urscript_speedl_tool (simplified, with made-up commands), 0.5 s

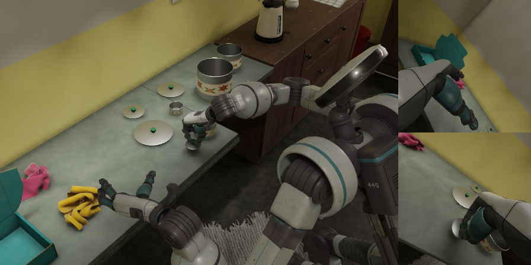R -22 1141 1314, -4 100 4, -79 -6 61, 7, tips 21 39 152, 24 76 154, 9 56 79. L -206 892 847, -21 20 96, 97 -6 22, 119, tips 21 13 152, 30 -130 154, 6 -130 154. Base. Camera 1205, 0 64 77, 100 0 0

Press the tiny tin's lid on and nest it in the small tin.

right: speedl(in_tool([-0.038, 0.058, -0.100, 0.00, 0.01, -0.17]), a=5)
right: rq_move(255)
right: set_thumb([0.000, 0.000, 0.000])
right: set_index([0.000, 0.000, 0.000])
right: set_middle([0.000, 0.000, 0.000])
left: speedl(in_tool([0.000, 0.000, 0.000, 0.00, 0.00, 0.00]), a=5)
left: rq_move(0)
left: set_thumb([0.000, 0.000, 0.000])
left: set_index([0.000, 0.000, 0.000])
left: set_middle([0.000, 0.000, 0.000])
set_base([0.000, 0.000, 0.000])
